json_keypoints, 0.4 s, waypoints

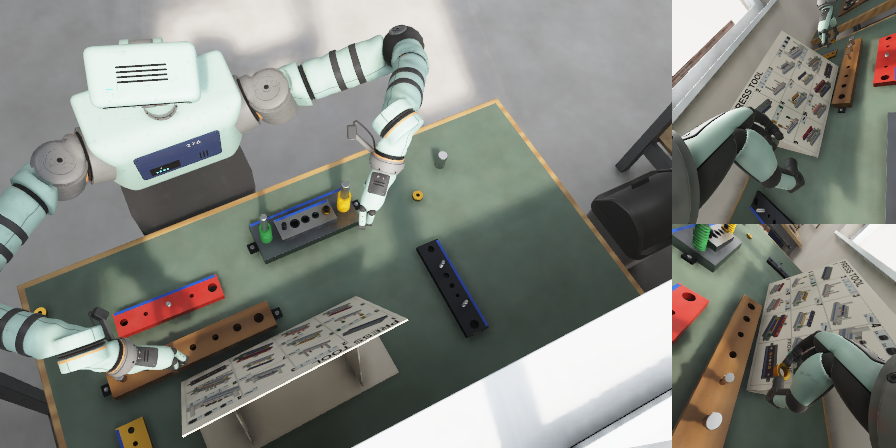R 541 -177 122, 1 0 -100, 40 91 0, 9, tips 15 24 90, 15 54 91, 5 37 55. L 460 279 241, -3 -8 -100, -80 60 -3, 19, tips 13 -17 90, 14 -61 91, 5 -37 63. Base. Camera 882 -33 1229, -39 23 -89, 44 90 4
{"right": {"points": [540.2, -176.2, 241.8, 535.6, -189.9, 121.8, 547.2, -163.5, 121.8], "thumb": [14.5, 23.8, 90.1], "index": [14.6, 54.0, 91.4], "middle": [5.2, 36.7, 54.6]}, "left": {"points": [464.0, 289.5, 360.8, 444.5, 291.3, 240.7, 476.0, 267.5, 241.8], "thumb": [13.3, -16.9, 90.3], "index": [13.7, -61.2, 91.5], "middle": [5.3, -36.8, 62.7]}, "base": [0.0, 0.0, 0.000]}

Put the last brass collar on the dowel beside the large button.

{"right": {"points": [464.6, -54.2, 264.5, 464.5, -64.3, 144.5, 465.1, -44.3, 144.5], "thumb": [14.5, 25.7, 89.4], "index": [14.8, 50.3, 90.0], "middle": [5.1, 36.7, 54.5]}, "left": {"points": [463.9, 289.7, 360.6, 444.4, 291.4, 240.6, 475.7, 267.6, 241.6], "thumb": [13.2, -16.9, 90.3], "index": [13.6, -61.7, 91.5], "middle": [5.3, -36.8, 62.8]}, "base": [-0.1, -0.1, 0.000]}
